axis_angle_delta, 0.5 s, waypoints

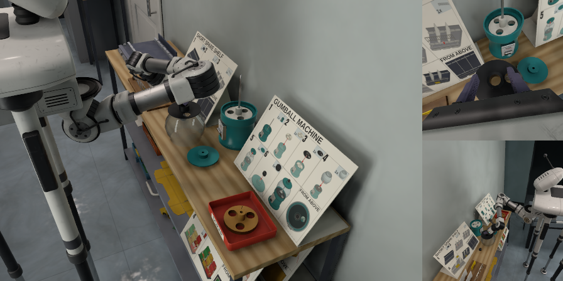R 624 201 187, 69 -16 -71, -23 -97 1, 63. Camera 197 -964 909, 34 72 -60, 91 -42 0

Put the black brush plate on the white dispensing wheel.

position: -0.1 -0.1 -3.4; rotation: 0.18 0.87 0.45 0.1
